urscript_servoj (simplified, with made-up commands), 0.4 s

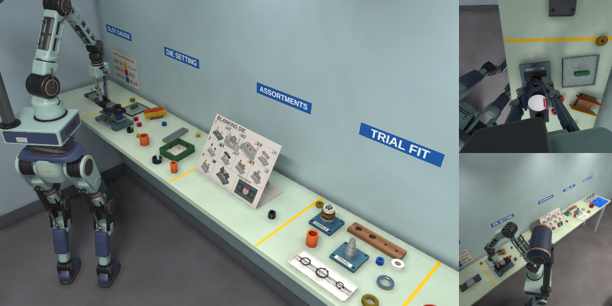R joints 20 25 9 118 -6 37 -69, 440 -87 147, 0 0 -100, 89 -46 0, 32. Torso joints 421. Base. Camera -1578 -991 1089, 84 8 -53, 10 -100 0
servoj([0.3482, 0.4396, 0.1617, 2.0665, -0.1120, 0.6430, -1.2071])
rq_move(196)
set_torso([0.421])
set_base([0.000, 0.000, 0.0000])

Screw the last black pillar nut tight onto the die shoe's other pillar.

servoj([0.1574, 0.4402, -0.0635, 2.0580, 0.0457, 0.6432, -0.4487])
rq_move(253)
